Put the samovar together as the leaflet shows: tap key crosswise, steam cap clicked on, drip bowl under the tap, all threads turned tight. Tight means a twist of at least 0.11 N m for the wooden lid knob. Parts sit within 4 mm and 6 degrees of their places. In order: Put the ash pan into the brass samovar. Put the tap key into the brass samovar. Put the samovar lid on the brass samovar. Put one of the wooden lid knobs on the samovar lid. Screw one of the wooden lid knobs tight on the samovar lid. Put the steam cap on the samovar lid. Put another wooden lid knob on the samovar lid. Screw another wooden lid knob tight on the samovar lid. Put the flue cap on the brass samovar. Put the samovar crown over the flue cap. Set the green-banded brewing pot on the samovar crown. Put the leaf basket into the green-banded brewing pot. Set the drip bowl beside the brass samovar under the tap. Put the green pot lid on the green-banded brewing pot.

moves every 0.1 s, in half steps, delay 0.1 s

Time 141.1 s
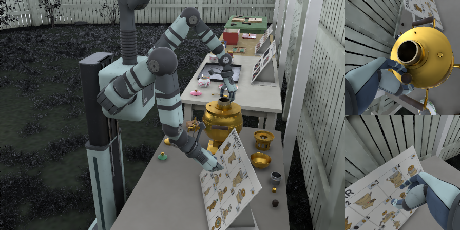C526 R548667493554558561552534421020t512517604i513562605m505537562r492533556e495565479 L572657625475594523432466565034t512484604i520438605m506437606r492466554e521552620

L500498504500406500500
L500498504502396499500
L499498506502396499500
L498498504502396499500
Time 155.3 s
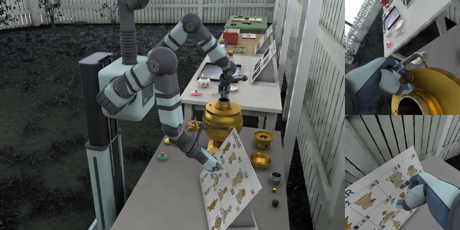C526 R548667492554558561552534421020t512517604i513562605m505537562r492533556e495565479 L572657625502599486514486402033t513484604i520437605m505438605r492466554e523556597

L497498502500404500500
L496500500500396500500
L497500499500396500500
L497500499500396500500
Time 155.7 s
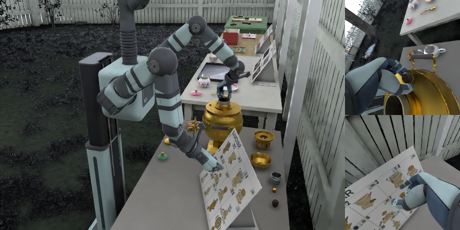C526 R548667492554558561552534421020t512517604i513562605m505537562r492533556e495565479 L572657625510599490571486431033t513484604i520438605m505438605r492466555e529560607

L496498500500398500500
L498498501500416500500
L498500501500438500500
L497500499500466500500
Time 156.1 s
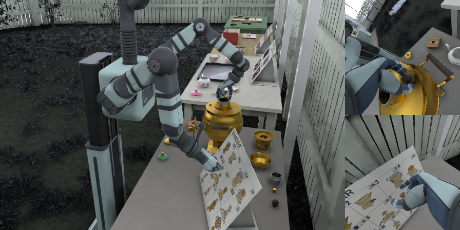C526 R548667493554558561552534421020t512517604i513562605m505537562r492533556e495565479 L572657625514599499599486501033t513484604i520438605m505438605r492466555e534566627

hold
hold
L498496497502500499500t500499500i500502500m500502500
L499496498t500495500i500505500m500506500
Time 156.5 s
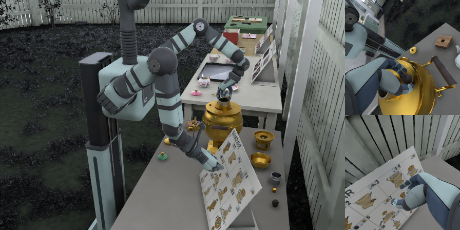C526 R548667493554558561552534421020t512517604i513562605m505537562r492533556e495565479 L572657625514599501598486510033t513484604i520438605m505438605r492466555e534567629

L500496500500500500500t500492500i500505500
L498498501t500496500i500505500m500506500
Lt500501500i500505500m500505500
L497500499500502500500t500493498i499504499m500504498
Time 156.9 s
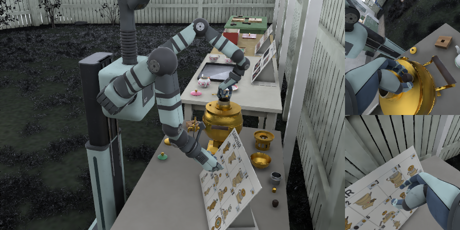C526 R548667493554558561552534421020t512517604i513562605m505537562r492533556e495565479 L572656625514599501598486511023t513479604i520443605m505444606r492466555e534567628

L497500499500514500500t501481494i499508497m500508496r500500498
L498500501500528500500t503470488i498512495m500512494
L497498502500544500500t503470488i498513495r500500497
L496498500500552500500t502470487i498514495m499513494
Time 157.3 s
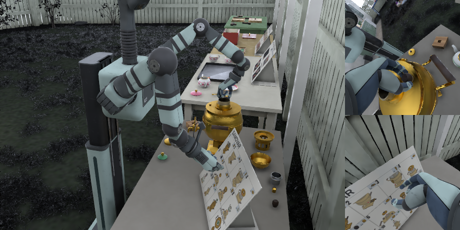C526 R548667493554558561552534421020t512517604i513562605m505537562r492533556e495565479 L572657625514599500599486500019t514477604i520445605m505446605r492466554e534566625

L496498500500548500500t501470487i498515495m499513494r500500498
L496498500500536500500t498470486r500500498
L497498502499520498500t496470486r500500498
L497498502r500500498
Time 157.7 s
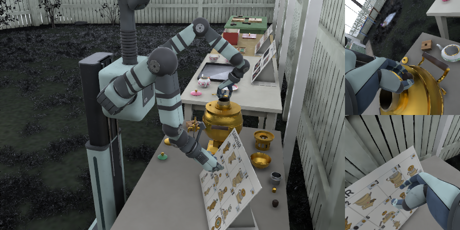C526 R548667492554558561552534421020t512517604i513562605m505537562r492533556e495565479 L572657625513599496594486468017t519476604i520444605m505448604r492466551e533564616

L497498502500502500500t494471487m500511495r500500498
Lt494472488m500510495r500499498
Lt493473488i498515495
Lt495480493i499511497m500507497
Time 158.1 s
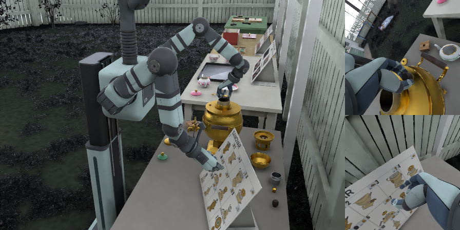C526 R548667492554558561552534421020t512517604i513562605m505537562r492533556e495565479 L572657625513599495593486465017t519476604i519444605m505448604r492465548e533563616

Lt498493498i500504499m500503499r500501500
Lt501500500i501500500m500499500r500501501
Lt500501500i500499500
Lm500499500
Lt499500500i500499500m500499500
Lt499502500i500497500m500497500
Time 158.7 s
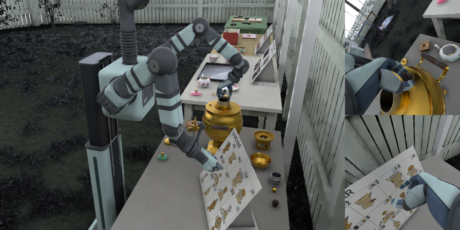C526 R548667492554558561552534421020t512517604i513562605m505537562r492533556e495565479 L572657625513599495593486465022t519479604i520443605m504446605r492466549e533563616

Lt497506500i500494500m500492500r500500502
Lt495506500m501493500r500500504
Lt495503500i500497500r500500505
L497500499500496500500i500501500
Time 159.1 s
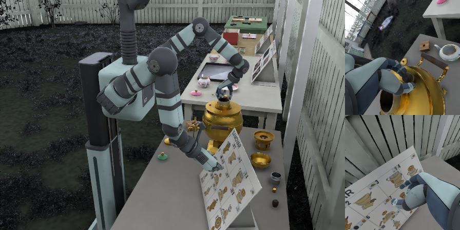C526 R548667492554558561552534421020t512517604i513562605m505537562r492533556e495565479 L572657625513599495593486465034t515484604i520437605m505439605r492466553e533563616

L497500499500476500500i500501500r500500502
L498500501500452500500r500500501
L498500504500442500500t499500500r500500501
L498498504500444500500
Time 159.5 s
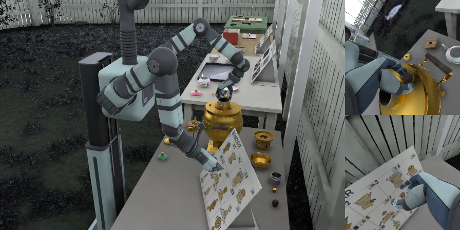C526 R548667492554558561552534421020t512517604i513562605m505537562r492533556e495565479 L572657625514599498598486487033t514484604i520438605m505438605r492466555e534565620

L498498501500464500500
L497498499
hold
hold
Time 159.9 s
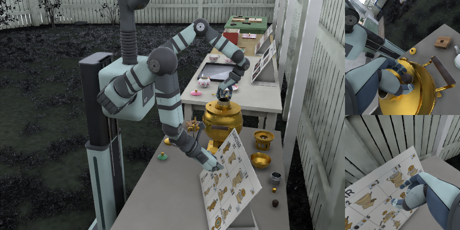C526 R548667493554558561552534421020t512517604i513562605m505537562r492533556e495565479 L572657626513599501599487509033t513484604i520438605m505438605r492466555e534567628

L500498500t500499500i500501500m500501500
Lt500495500i500504500m500504500
Lt500492500i500504500m500508500
Lt500496500i500504500m500504500
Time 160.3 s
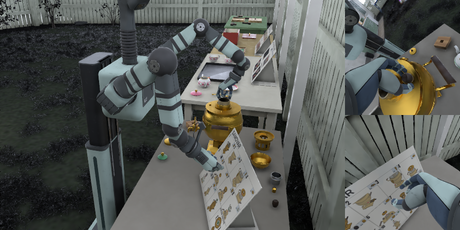C526 R548667493554558561552534421020t512517604i513562605m505537562r492533556e495565479 L572657625513599501599487508028t513481604i520440605m505441605r492466555e534567628

Lt500497500i500504500m500504500
L497498499502502499500t500502500i500504500m500499500
L497500499502514499500t499500500i500501500e500494477
L498500501500528500500t501487496i499505498m500505498r500500499
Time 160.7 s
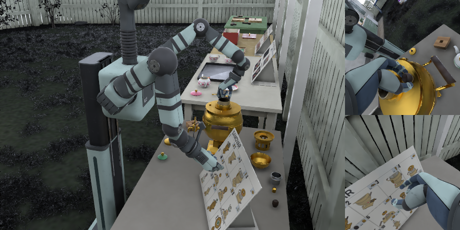C526 R548667493554558561552534421020t512517604i513562605m505537562r492533556e495565479 L572657625514599501599486507023t513480604i520444605m505444605r492466555e534567628

L497498502500542500500t502475491i498511496m499511495r500500497
L496498500500552500500t502479494i499509497m499509497
L496498500499548498500t501480493i499510497m500509497
L496498500499536498500t500477492i499512497m500509497r500500498
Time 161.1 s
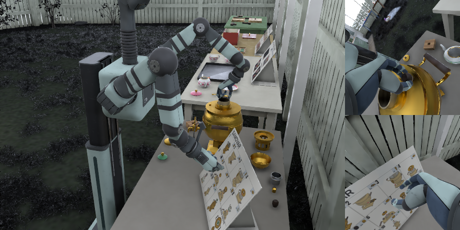C526 R548667492554558561552534421020t512517604i513562605m505537562r492533556e495565479 L572657625513599497596486475018t516477604i520444605m504446604r492466553e533564619

L497498502500520500500t498474490i498514496m500510496r500500498
Lt497471487i498516495m500511495r500500498
L497498502500502500500t496470486i498517494m500512494r500500498
L497498502r500500498
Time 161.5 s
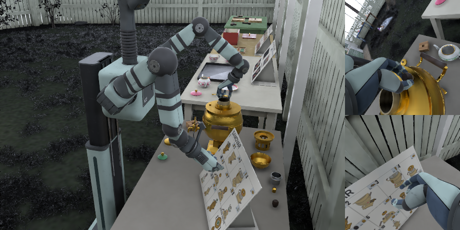C526 R548667492554558561552534421020t512517604i513562605m505537562r492533556e495565479 L572657625513599495592486463017t518476604i519444605m504447604r492466550e533563615

Lt495471487i499516494m500511495r500499498
L496498500500496500500t494473488i499515494m501510495
L494498501500490500500t493476490i499514496m501509496r500499499
L493498500500484500500t493478491i498511496m501508496r500499499
L491498501500482500500t492479492i498510497m501507497
